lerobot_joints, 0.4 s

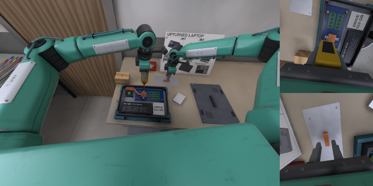R joints 103 42 -125 94 -81 63 -34, 620 -280 42, 1 0 -100, -99 16 -1, 29. L joints 91 10 -85 96 92 -94 -13, 511 -75 186, -1 -2 -100, -99 16 0, 42. Torso joints 602. Base. Camera 125 -9 573, 56 -6 -82, -10 -99 0
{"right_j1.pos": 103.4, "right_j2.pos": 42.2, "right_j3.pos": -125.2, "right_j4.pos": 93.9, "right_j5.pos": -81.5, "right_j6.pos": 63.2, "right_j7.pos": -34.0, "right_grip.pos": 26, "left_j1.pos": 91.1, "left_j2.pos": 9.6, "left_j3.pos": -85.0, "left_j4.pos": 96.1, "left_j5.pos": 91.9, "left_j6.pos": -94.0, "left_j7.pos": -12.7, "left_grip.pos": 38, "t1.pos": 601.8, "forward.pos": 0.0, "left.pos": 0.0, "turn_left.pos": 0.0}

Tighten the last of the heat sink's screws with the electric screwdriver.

{"right_j1.pos": 103.4, "right_j2.pos": 42.2, "right_j3.pos": -125.1, "right_j4.pos": 93.7, "right_j5.pos": -81.4, "right_j6.pos": 63.2, "right_j7.pos": -34.2, "right_grip.pos": 26, "left_j1.pos": 90.4, "left_j2.pos": 9.7, "left_j3.pos": -85.5, "left_j4.pos": 96.3, "left_j5.pos": 91.2, "left_j6.pos": -93.3, "left_j7.pos": -12.7, "left_grip.pos": 29, "t1.pos": 601.5, "forward.pos": 0.0, "left.pos": 0.0, "turn_left.pos": 0.0}
